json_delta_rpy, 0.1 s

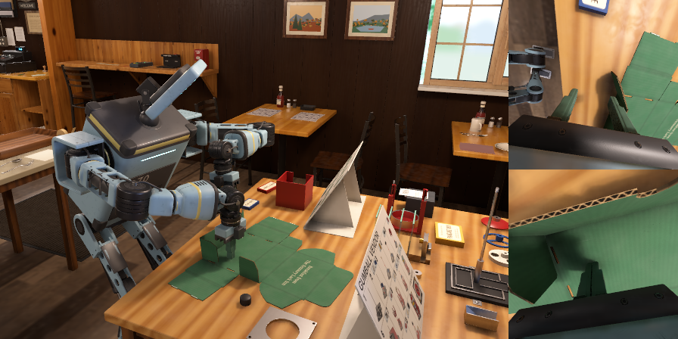R 543 -40 15, 0 -1 -100, 0 100 -1, 0. L 376 153 95, 14 0 -99, 99 2 14, 56. Base. Camera 1292 -989 759, -54 77 -34, 82 57 1

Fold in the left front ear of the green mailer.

{"right": {"grip": 0.05}, "left": {"position": {"x": 4.6, "y": 3.5, "z": -17.6}, "rotation": {"roll": -0.1, "pitch": -1.4, "yaw": -0.1}}}
